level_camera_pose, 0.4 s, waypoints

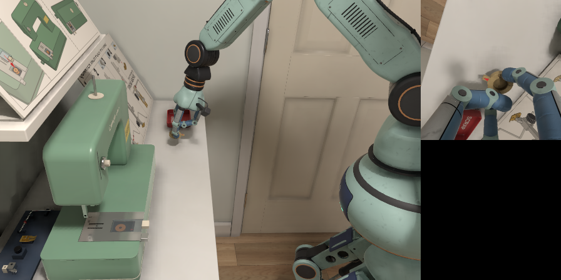R -67 521 912, -23 97 -3, -97 -23 -5, 30, tips 0 19 121, 22 13 150, -21 12 149. Base. Camera 576, 2 52 86, 100 -5 0
R483630478477597497403477495030t500500500i500500500m500500500 B500500500

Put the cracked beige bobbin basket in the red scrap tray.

R482630510477597497403477495015i496499499m504500499
